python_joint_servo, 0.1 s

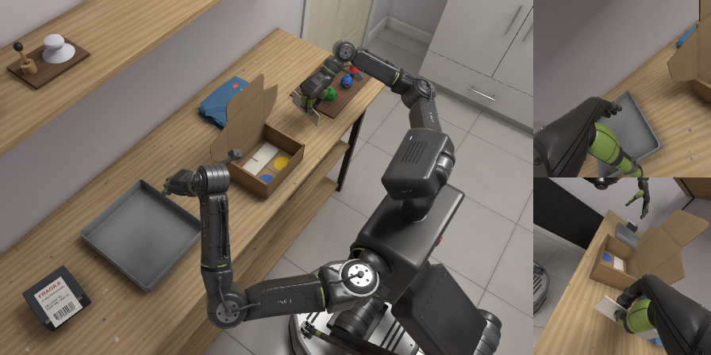R joints 84 60 -63 86 118 -82 -45, 487 -263 907, 1 12 -99, 27 95 12, 0, tips 15 39 123, 23 52 125, 6 52 125, -10 43 56, -22 41 51. L joints 90 51 -47 97 69 -104 35, 513 289 1007, 0 0 -100, -100 0 0, 96, tips 15 12 123, 21 -106 124, 4 -106 125, -13 -107 122, -28 -104 102. Torso joints 230. Base. Camera -9 693 2015, 33 -47 -82, -80 -61 3
right.servo_j([1.471, 1.050, -1.095, 1.508, 2.065, -1.434, -0.782])
right.gripper.move(0.000)
right.move_thumb(0.015, 0.039, 0.123)
right.move_index(0.023, 0.052, 0.125)
right.move_middle(0.006, 0.052, 0.125)
right.move_ring(-0.010, 0.043, 0.056)
right.move_little(-0.022, 0.041, 0.051)
left.servo_j([1.578, 0.884, -0.827, 1.697, 1.203, -1.824, 0.619])
left.gripper.move(0.096)
left.move_thumb(0.015, 0.012, 0.123)
left.move_index(0.021, -0.106, 0.124)
left.move_middle(0.004, -0.106, 0.125)
left.move_ring(-0.013, -0.107, 0.122)
left.move_little(-0.028, -0.104, 0.102)
torso.move(0.230)
base.move(0.000, 0.000, 0.000)

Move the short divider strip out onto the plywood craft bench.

right.servo_j([1.387, 1.070, -1.100, 1.536, 2.048, -1.370, -0.830])
right.move_thumb(0.017, 0.056, 0.117)
right.move_index(0.021, 0.043, 0.121)
right.move_middle(0.006, 0.044, 0.121)
right.move_little(-0.021, 0.041, 0.051)
